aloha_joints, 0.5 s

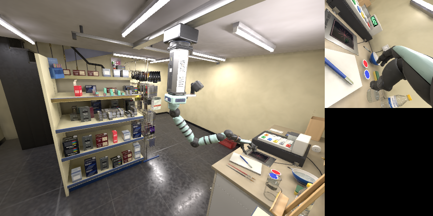R joints 45 34 93 -6 -63 -24, 517 -497 163, 18 -54 -82, 88 -30 38, 57, tips 15 11 124, 24 82 126, 5 83 125, -11 40 66, -27 38 60. Torso joints 595. Base. Camera -583 -1015 776, 38 89 -26, 92 -39 5
[0.788, 0.595, 1.628, -0.100, -1.094, -0.415, 0.60, 0.015, 0.011, 0.124, 0.024, 0.082, 0.126, 0.005, 0.083, 0.125, -0.011, 0.040, 0.066, -0.027, 0.038, 0.060, 0.595, 0.000, 0.000, 0.000]

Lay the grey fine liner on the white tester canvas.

done
